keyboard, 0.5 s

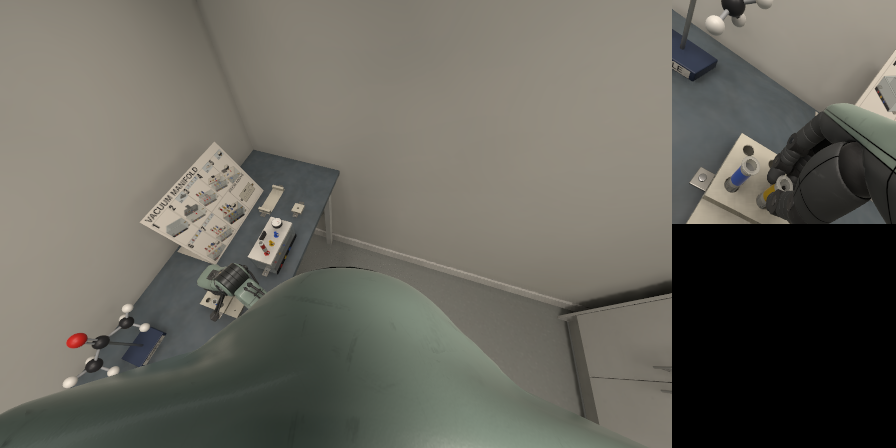R -411 818 216, -5 100 0, -92 -5 39, 5, tips 20 42 149, 31 67 150, 9 66 150, -13 49 74. Base. Camera 1749, 0 86 52, 100 0 0

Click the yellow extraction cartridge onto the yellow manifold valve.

> d5 r54 w31 x5 ring 0 2 -5
